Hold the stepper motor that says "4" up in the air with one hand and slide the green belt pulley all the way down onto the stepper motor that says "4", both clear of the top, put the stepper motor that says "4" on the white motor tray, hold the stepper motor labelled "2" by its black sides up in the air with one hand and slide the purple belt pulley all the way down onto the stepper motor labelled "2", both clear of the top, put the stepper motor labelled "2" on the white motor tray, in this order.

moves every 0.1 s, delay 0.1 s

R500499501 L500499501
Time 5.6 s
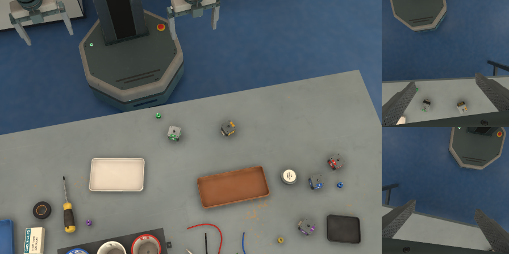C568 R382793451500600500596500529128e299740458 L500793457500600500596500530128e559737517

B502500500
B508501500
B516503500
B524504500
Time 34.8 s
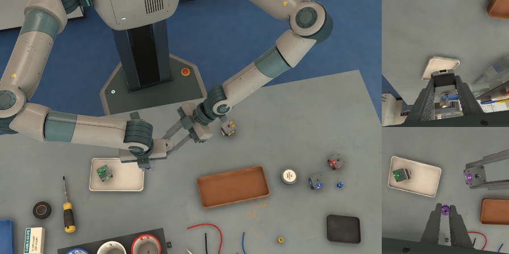C568 R466817349501600500597499524016e382745364 L476832368434567466546500411041e580739428

R521492535500455500500
R525497542500458500500e523497498
R526500544500461500500e526498498
R523503540500466500500e524501498
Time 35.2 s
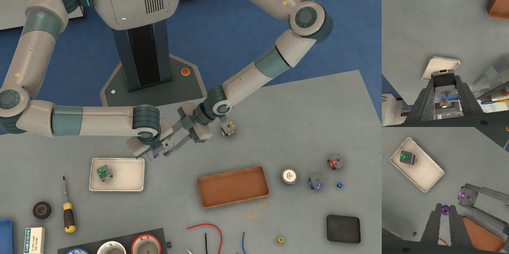C568 R472815359501600500574500568016e388744364 L476832368434567466546500411041e580738428

R518507533500473500500
R511506521 L499499502
R505504511501492500500
hold
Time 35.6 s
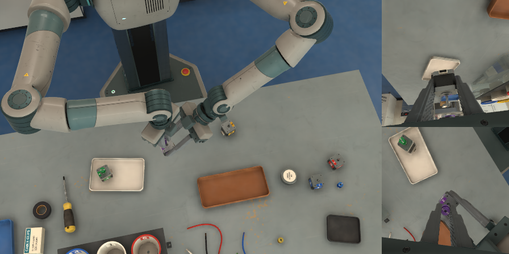C568 R478817369500600500552500585016e393745364 L476832368434567466546500411041e580739428

L499499502
hold
R500499501
hold
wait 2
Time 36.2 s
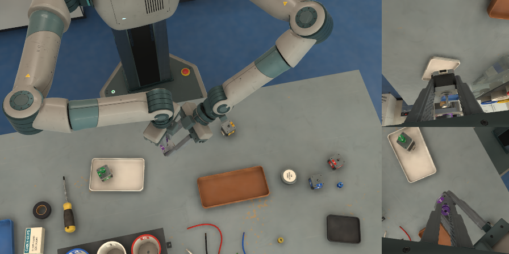C568 R478817369500600501551499586016e393745364 L476833368434567466546500411041e580739428

L499499503
hold
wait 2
R501502501
R502504501499501500500
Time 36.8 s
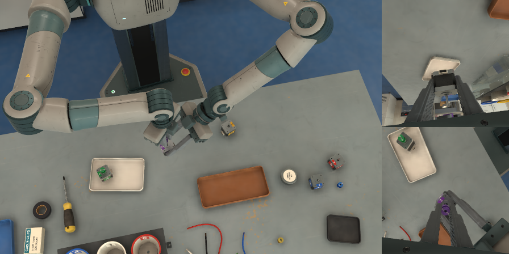C568 R478817369500600501551499586016e393745364 L477833368434567466546500411041e581739428

R502507501
R501507501
R500507501
R500506501
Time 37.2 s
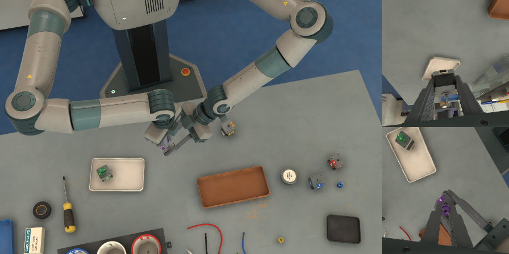C568 R479819369500600500552500586016e394746363 L477833368434567466546500411041e581739428

hold
R499502501
hold
hold
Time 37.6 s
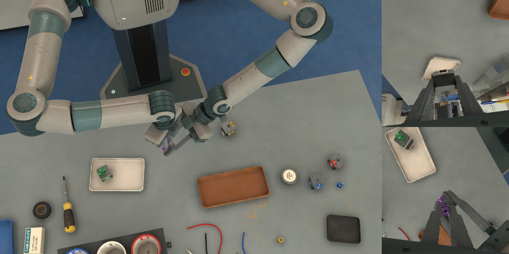C568 R479821369500600500552500586016e394747363 L477833368434567466546500411041e581739428

hold
R500502501
R500505501
R500508501
R500508501
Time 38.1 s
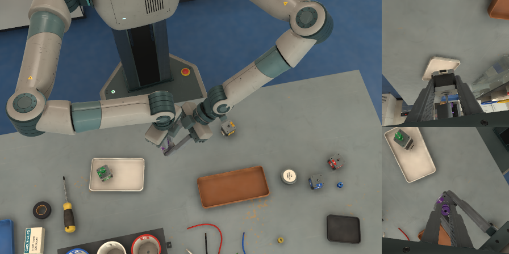C568 R479822369500600500552500586016e394748363 L477833368434567466546500411041e581739428

R500508501
R499507501
hold
hold
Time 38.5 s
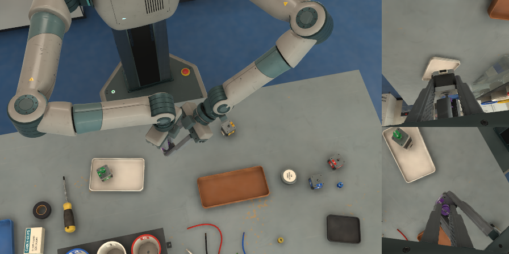C568 R479824369500600500552500586016e394749363 L477833368434567466546501411041e581739428

R499502501500500500500
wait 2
R500501501500500500510
R500501501500500500506
L499497502
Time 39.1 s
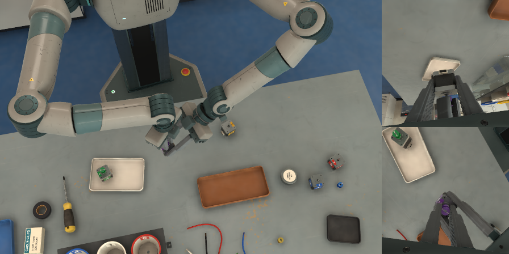C568 R479825369500600500552500586024e394750363 L476833368434567466546500411041e581739428

hold
R499491501
R499477501
R493461502
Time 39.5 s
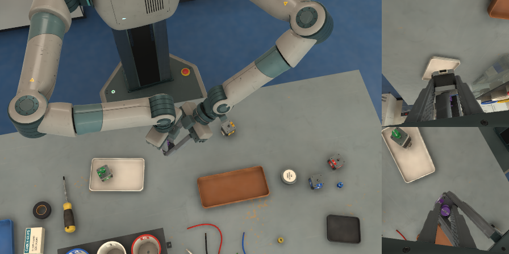C568 R479824369500600500552500586022e394749363 L476833368434567466546500411041e581739428

R481450503
R462450504
R441458506e443477510
R432468506 L491502499
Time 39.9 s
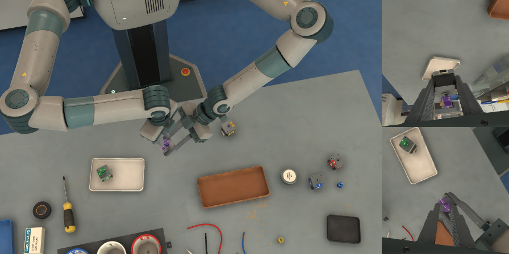C568 R473810369501600500552500586022e385741365 L477833368434567466546500411041e581739428

R435477506 L477507493500499500500
R452486505 L459515485
R472492503 L442523477499498501500
R488497502 L431528472499498501500
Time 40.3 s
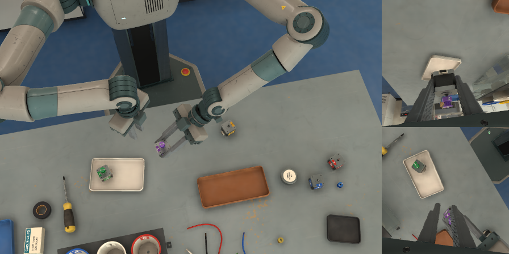C568 R454803371501600500552500586022e368738369 L469835365434567466547501412041e576748422

L427532470499497501500
L434535473499497501500
L449541480
L468543488
